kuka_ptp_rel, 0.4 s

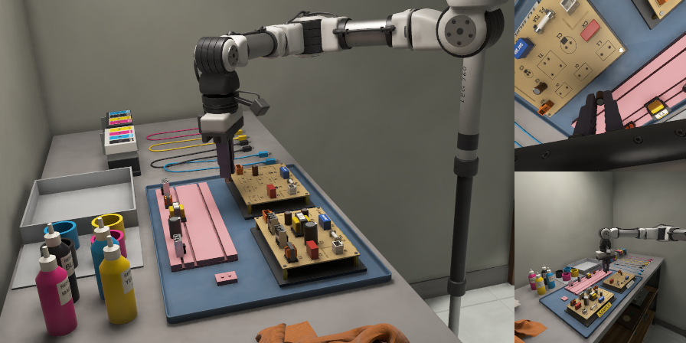R joints 54 86 -87 102 86 -94 80, 749 -33 83, 0 -1 -100, 54 84 0, 12. Torso joints 666. Base. Camera 980 1039 490, -25 -90 -36, -95 29 -7

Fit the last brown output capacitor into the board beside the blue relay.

PTP_REL {A1 9.00, A2 0.82, A3 0.49, A4 9.72, A5 1.59, A6 -0.38, A7 -44.81}
GRIP(9.0)
SET_torso({t1 -1.9})
